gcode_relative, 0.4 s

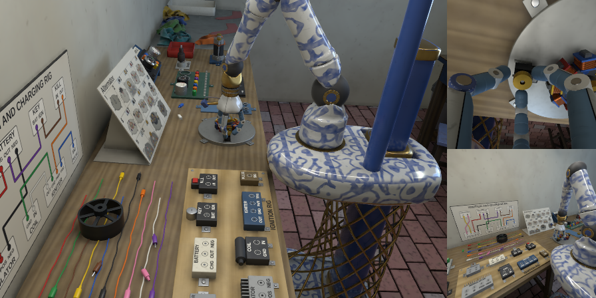R 353 -159 51, 0 0 -100, -36 -93 0, 31, tips 0 -24 147, 20 12 147, -20 12 146. Base. Camera 413 1113 743, -3 -86 -52, -100 0 5

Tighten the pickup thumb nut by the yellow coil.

G91 G1 X0.3 Y-0.9 Z-0.1 A0.1 B0.1 C49.6 S31.5
